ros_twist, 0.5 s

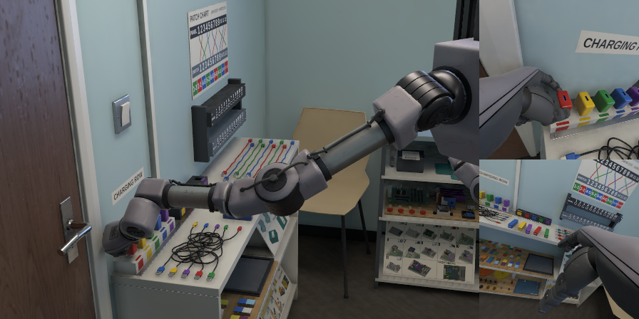R 497 -128 153, 8 40 -92, 86 44 26, 96, tips 15 -12 123, 26 105 124, 5 106 125, -16 106 122, -40 102 103. L 527 702 87, 44 -51 -74, -71 -70 7, 9, tips 20 -38 125, 24 -88 126, 5 -34 76, -11 -33 67, -26 -32 61. Base. Camera -758 1174 785, 80 -50 -34, -54 -84 -3

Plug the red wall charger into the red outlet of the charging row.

right_twist: {linear: {x: 0.000, y: 0.000, z: 0.000}, angular: {x: 0.00, y: 0.00, z: 0.00}}
right_gripper: {position: 0.096}
right_thumb: {thumb_x: 0.000, thumb_y: 0.000, thumb_z: 0.000}
right_index: {index_x: 0.000, index_y: 0.000, index_z: 0.000}
right_middle: {middle_x: 0.000, middle_y: 0.000, middle_z: 0.000}
right_ring: {ring_x: 0.000, ring_y: 0.000, ring_z: 0.000}
right_little: {little_x: 0.000, little_y: 0.000, little_z: 0.000}
left_twist: {linear: {x: 0.000, y: 0.000, z: -0.006}, angular: {x: 0.00, y: 0.00, z: 0.00}}
left_gripper: {position: 0.000}
left_thumb: {thumb_x: -0.002, thumb_y: -0.001, thumb_z: -0.001}
left_index: {index_x: 0.000, index_y: 0.000, index_z: 0.000}
left_middle: {middle_x: 0.000, middle_y: -0.001, middle_z: 0.000}
left_ring: {ring_x: 0.000, ring_y: 0.000, ring_z: 0.000}
left_little: {little_x: 0.000, little_y: 0.000, little_z: 0.000}
cmd_vel: {linear: {x: 0.000, y: 0.000}, angular: {z: 0.000}}
